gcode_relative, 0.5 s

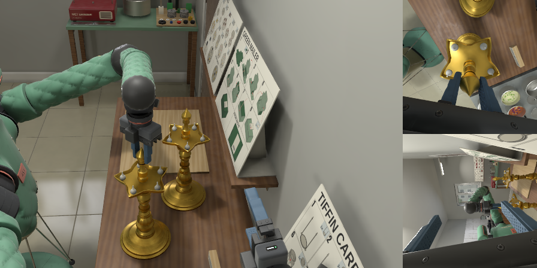R 625 -750 534, 15 99 7, 17 4 -99, 110. L 512 -323 362, 1 0 -100, 58 -82 0, 32. Camera 337 -1176 1087, 31 74 -59, 94 -34 5

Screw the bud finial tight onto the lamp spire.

T1 G91 G1 X-0.3 Y0.0 Z0.2
T2 G91 G1 X-0.5 Y-0.1 Z0.4 A0.1 B-0.1 C-38.8 S41.7
